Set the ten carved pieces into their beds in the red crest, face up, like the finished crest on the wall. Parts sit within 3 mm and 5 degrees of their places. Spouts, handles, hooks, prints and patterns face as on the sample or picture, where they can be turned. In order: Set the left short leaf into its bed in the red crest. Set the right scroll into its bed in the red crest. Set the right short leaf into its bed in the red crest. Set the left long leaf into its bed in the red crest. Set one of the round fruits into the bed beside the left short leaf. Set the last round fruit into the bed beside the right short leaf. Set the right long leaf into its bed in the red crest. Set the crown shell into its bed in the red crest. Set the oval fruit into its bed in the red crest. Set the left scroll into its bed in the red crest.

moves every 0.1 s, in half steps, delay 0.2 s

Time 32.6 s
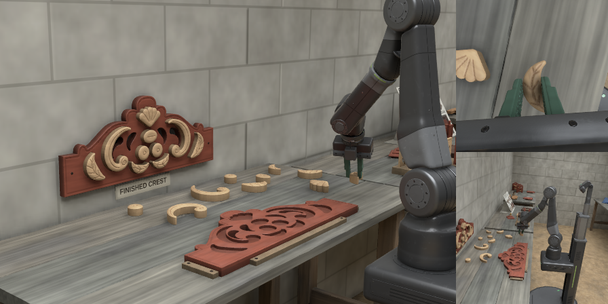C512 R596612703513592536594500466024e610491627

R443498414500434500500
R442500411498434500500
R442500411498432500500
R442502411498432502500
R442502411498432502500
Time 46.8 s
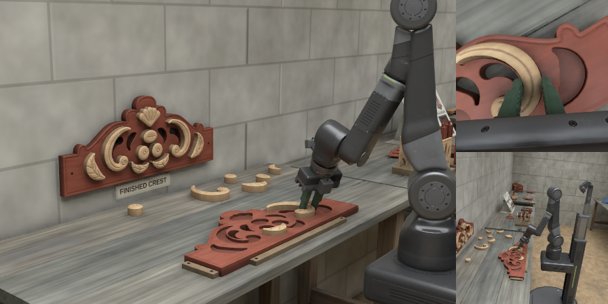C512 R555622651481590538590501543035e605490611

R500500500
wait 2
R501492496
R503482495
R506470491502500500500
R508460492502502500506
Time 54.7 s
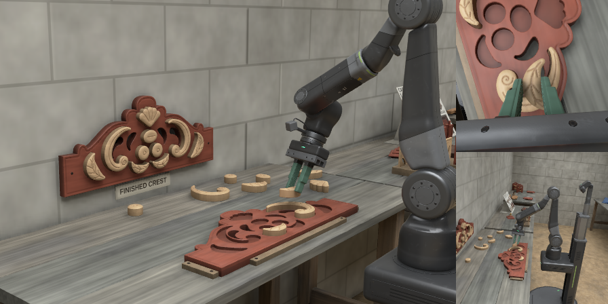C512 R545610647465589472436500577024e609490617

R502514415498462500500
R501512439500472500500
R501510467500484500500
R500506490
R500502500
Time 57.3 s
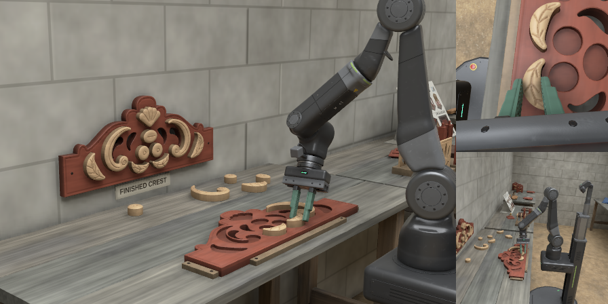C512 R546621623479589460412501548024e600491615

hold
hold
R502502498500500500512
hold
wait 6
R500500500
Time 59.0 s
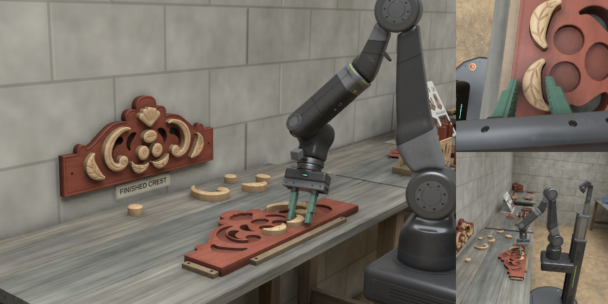C512 R546622623479589460412501548036e599491616

R511462525500502500518
R516458547500508500500
R521460572500512500500
R526470596500518500500
R528482613500524500500
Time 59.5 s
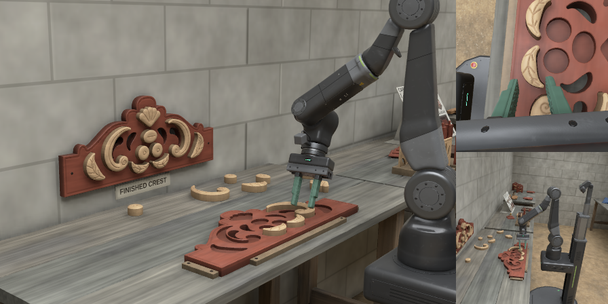C512 R549613631477589461414500552036e607490614

R529492621502526498500
R528500623502528498500
R526504623500528498500
R526504624500528500500
R526504624502528500500
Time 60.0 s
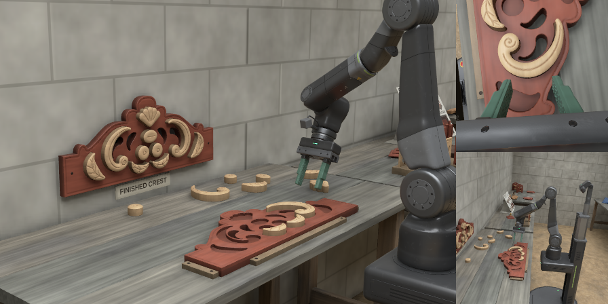C512 R556610663469589468429501570054e608491623

R528504623502530498500
R528502623502530498500
R526502623502528498500
R526504623502528498500
R526504623500528500500
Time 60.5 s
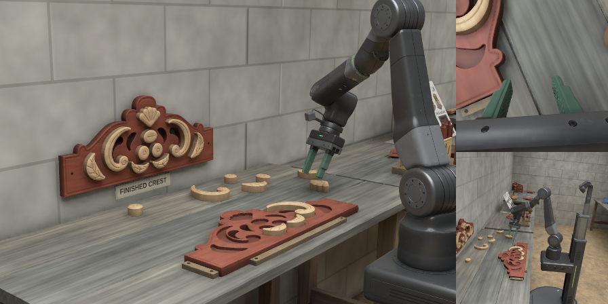C512 R564610698462590478450500587054e605496641

R526504623500528500500
R524504622502530498500
R521508619502530498500
R519514619502528500500
R514522612502526500500
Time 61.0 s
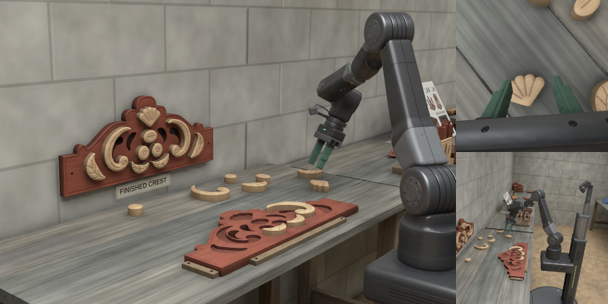C512 R571611732458590489476501597054e605504660

R511524601502524500500
R506522577502518498500
R501520553502514498500
R496514528502508500500
R496508507
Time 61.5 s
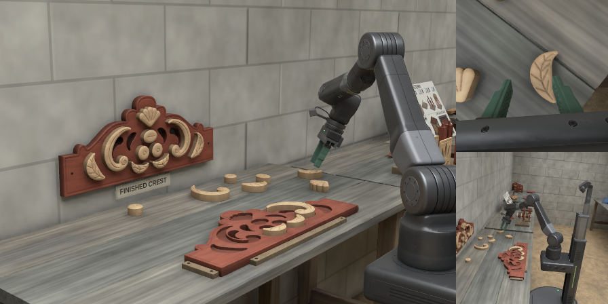C512 R574618759457590498496501600054e605518678

R498504500
R498500498
hold
hold
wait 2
R499496494
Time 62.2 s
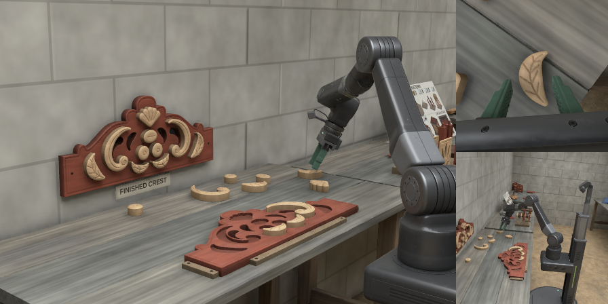C512 R573620762457590499499500600054e605520681

hold
hold
hold
R497506497
R490514498
R486522497
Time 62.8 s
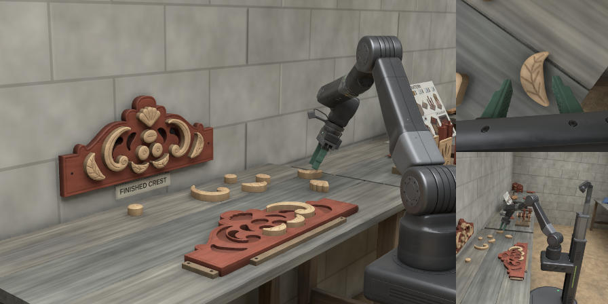C512 R573620762457590499499500600054e604520680

R486524497500500500460
R490520498500500500460
R494514499500500500460
R497506497500500500460
R498504498500500500490
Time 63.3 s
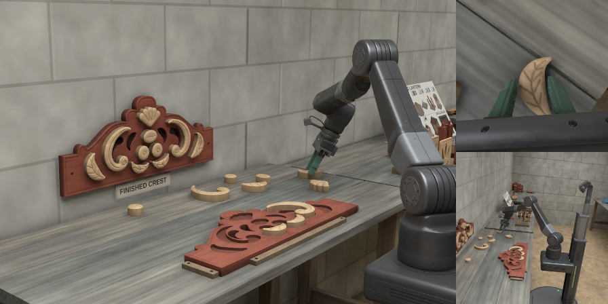C512 R570626761457590499499500600036e602523683

R498504498500500500490
R498504498500500500490
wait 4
R498494498
R498482498
R497462493
R495446485
R488442462
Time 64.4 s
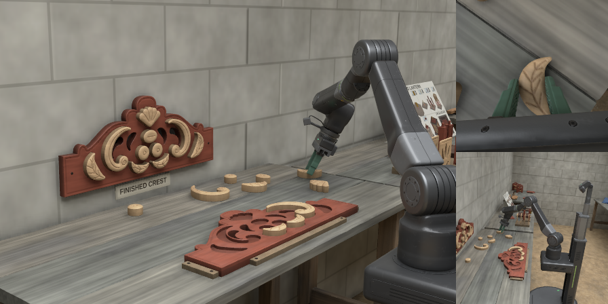C512 R570624762457590499499501600035e602522682

R477446438500502500500
R466456413500504500500
R460470395500504500500
R454484383500504500500
R453494379
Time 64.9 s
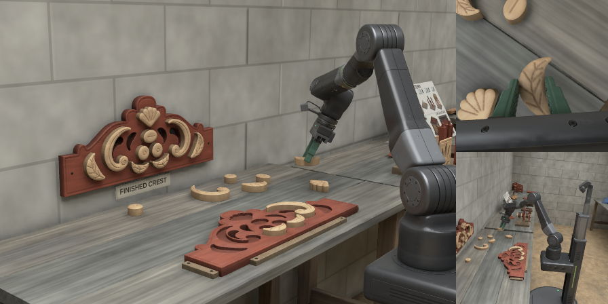C512 R565611749457590500500500600035e602510668

R453498379500502500500
R454498381500504500500
R455498379500504500500
R455498379500504500500
R455498379498504500500
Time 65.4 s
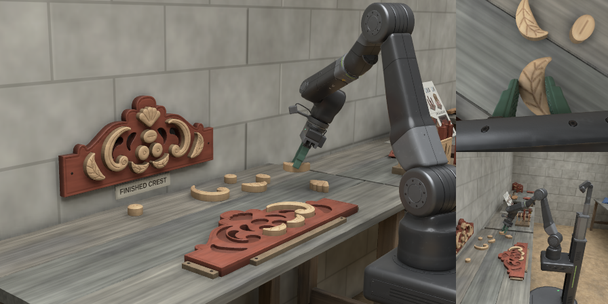C512 R552609716457590502504500600035e601498645

R454498381498504500500
R454498381
R453498379500504502500
R453498381
R454498381500504500500
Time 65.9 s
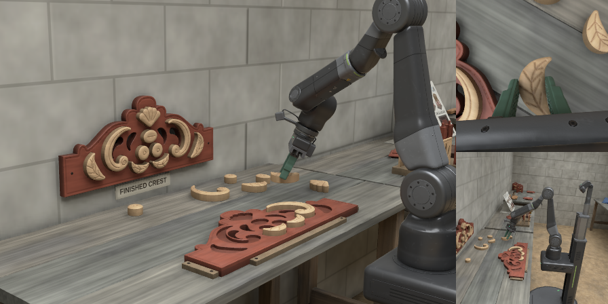C512 R539609683458590504508500600035e603492625

R454498381
R454498381498504502500
R454500381498504502500
R453500381500504500500
R453498381500504500500
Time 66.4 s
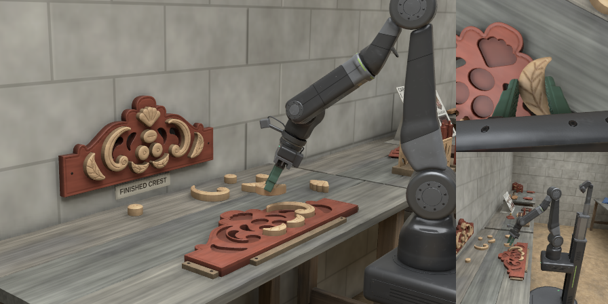C512 R527609650457590506512500599035e606490612

R452498383
R452500383498504502500
R452502383
R452504383498504500500
R454508385498504500500
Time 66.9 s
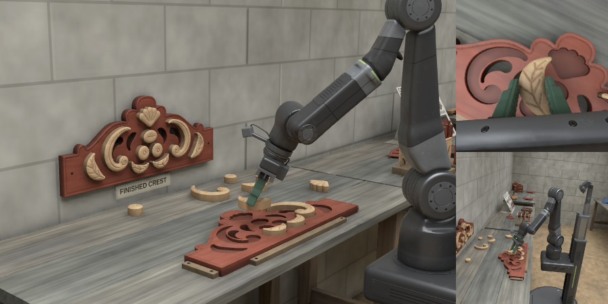C512 R514609617458590507516500599035e602490604

R456512392500504500500
R460514403
R467514425500502500500
R477512448
R490508473
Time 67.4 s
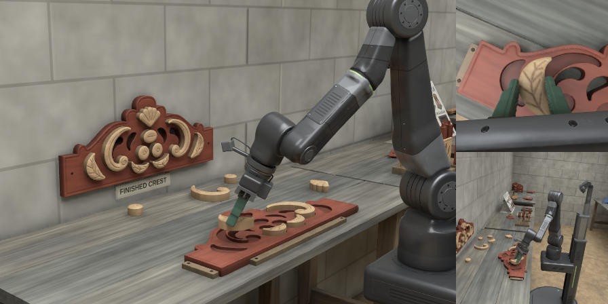C512 R502611586458590509519499598035e591494592

R497504493
R500500502
hold
hold
hold
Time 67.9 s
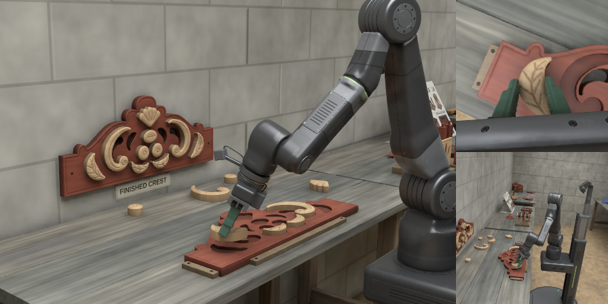C512 R499614578458590509520500598035e587496588

hold
R501500504
R503500505
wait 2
R502506500
R502514500
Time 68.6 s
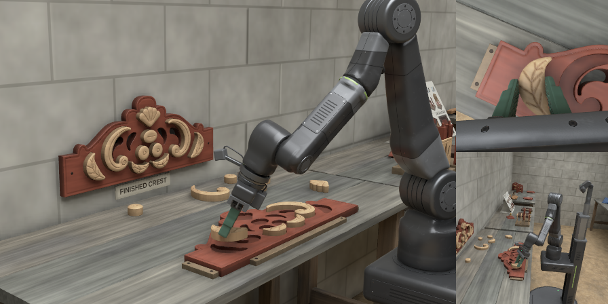C512 R499614579458590509520500598035e587496588

R500520500500500502500
R502524500
R502522500
R502516500
R502512502
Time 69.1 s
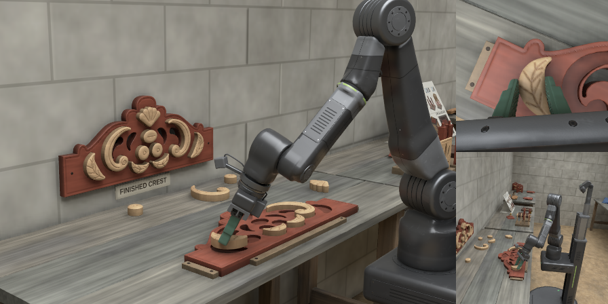C512 R499619578457590509520500598035e584498587

R502508502
R502506500
R502504500
hold
hold
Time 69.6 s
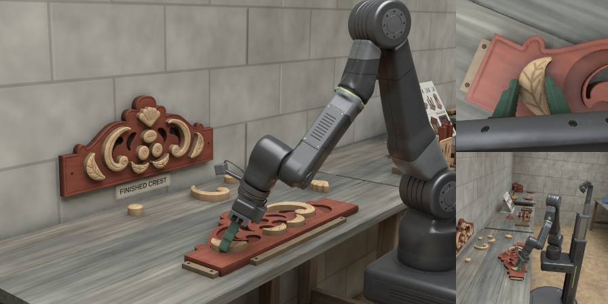C512 R499622578458590509520500598035e581499586

R500500502500502500512
hold
R502500500500500500500
R502500500
hold
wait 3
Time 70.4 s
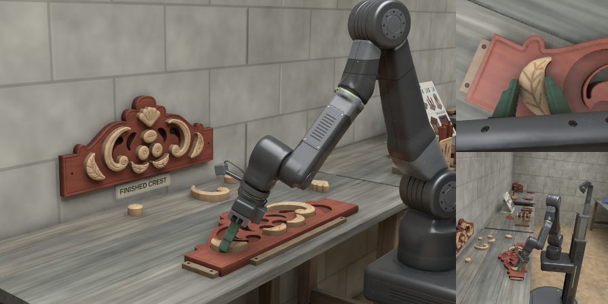C512 R499622578457590509521500598035e581499586

hold
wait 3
R504492501
R508482500
R515470499
R516460503500500500513
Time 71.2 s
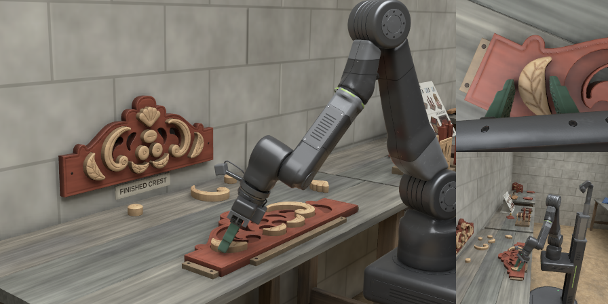C512 R499622578458590509521500598047e581499586

R506456520
R489460539
R468470561500502500500
R450480577
R439492589500502500500
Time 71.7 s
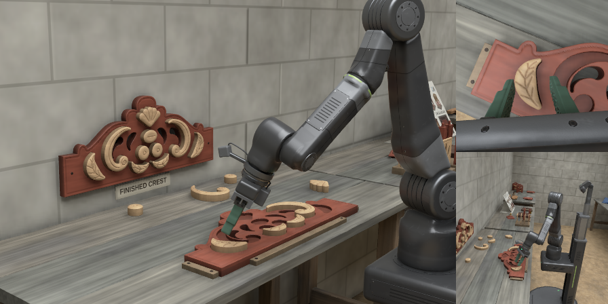C512 R500612582457590509521500598047e589495591

R432500596500504502500
R429502597502504502500
R432502596
R432502596502502502500
R430502595
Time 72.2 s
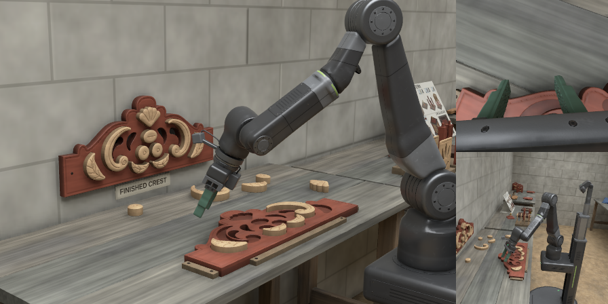C512 R483610606457590510523501597060e579498598

R430502595502504500500
R430504595
R428508595500502502500
R426514594500502502500
R429518591502504502500
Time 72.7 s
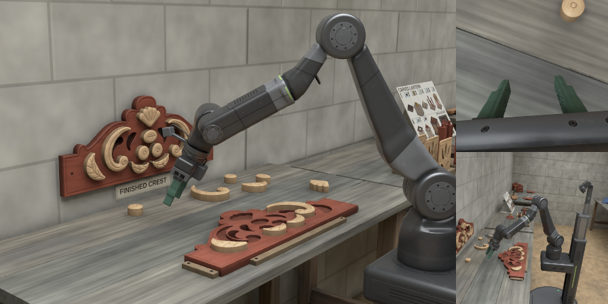C512 R463611632457590511525500597060e562507608

R435522582
R447522564
R460518544
R478512524
R492506508
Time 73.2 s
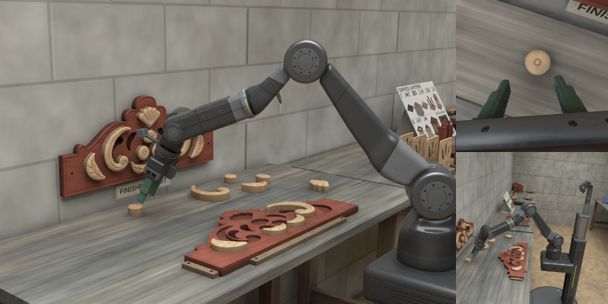C512 R443617655457589512527500596060e546522619

R500502502
hold
hold
hold
hold
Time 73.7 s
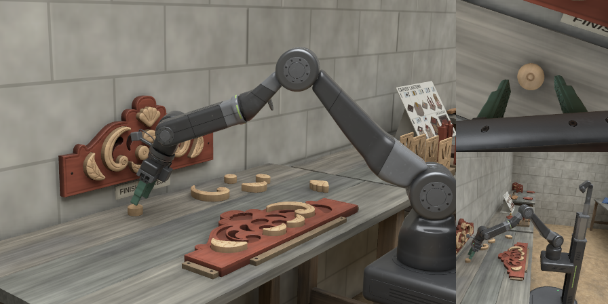C512 R440619659456589512527500596060e543526621

hold
R503496497
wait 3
R500506502
R493514503
R489522506
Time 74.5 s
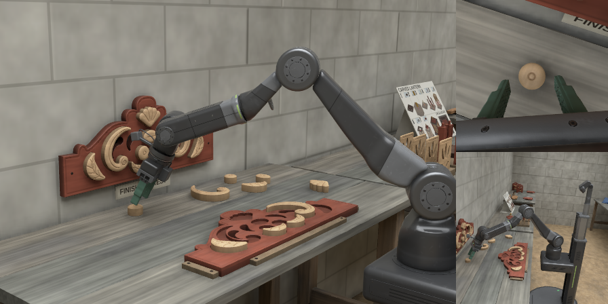C512 R440619658456589512527500596060e543525620

R487526505500502500460
R491522504500502500460
R496512501500500500460
R500504502
R502500500500500502460
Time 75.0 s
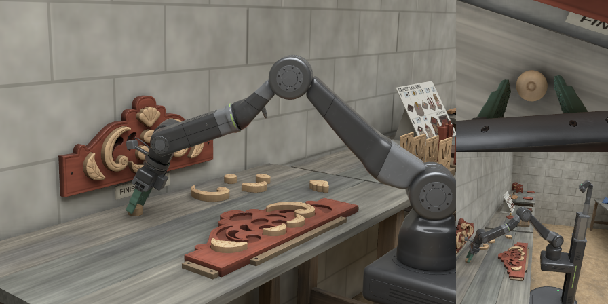C512 R437626659457589512528500596058e539530621

R502500500500500500490
R502500500500500500490
R502500500500500500490
hold
hold
hold
